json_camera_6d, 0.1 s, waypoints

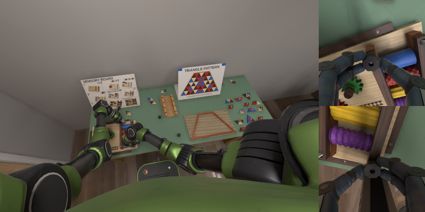R -199 281 922, 2 48 87, 88 -43 22, 20, tips 0 -20 145, 12 16 146, -12 19 146. L -317 129 1006, -1 47 88, 96 25 -12, 20, tips 0 20 145, 12 -18 146, -12 -18 145. Base. Camera 1024, 0 -48 -87
{"right": {"position": [-0.199, 0.281, 0.922], "rotation": [-0.482, -0.762, 0.433, 0.876, -0.431, 0.218], "gripper": 0.020, "thumb": [0.000, -0.020, 0.145], "index": [0.012, 0.016, 0.146], "middle": [-0.012, 0.019, 0.146]}, "left": {"position": [-0.317, 0.129, 1.006], "rotation": [0.280, -0.845, 0.455, 0.960, 0.252, -0.123], "gripper": 0.020, "thumb": [0.000, 0.020, 0.145], "index": [0.012, -0.018, 0.146], "middle": [-0.012, -0.018, 0.145]}, "base": [0.000, 0.000, 0.000]}

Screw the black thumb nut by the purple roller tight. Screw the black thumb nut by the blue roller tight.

{"right": {"position": [-0.200, 0.281, 0.921], "rotation": [0.037, -0.875, 0.483, 0.999, 0.031, -0.021], "gripper": 0.005, "thumb": [0.000, -0.008, 0.140], "index": [0.012, 0.008, 0.143], "middle": [-0.012, 0.010, 0.143]}, "left": {"position": [-0.318, 0.128, 1.004], "rotation": [0.729, -0.597, 0.335, 0.685, 0.639, -0.350], "gripper": 0.005, "thumb": [0.000, 0.006, 0.140], "index": [0.012, -0.008, 0.143], "middle": [-0.012, -0.009, 0.142]}, "base": [0.000, 0.000, 0.000]}
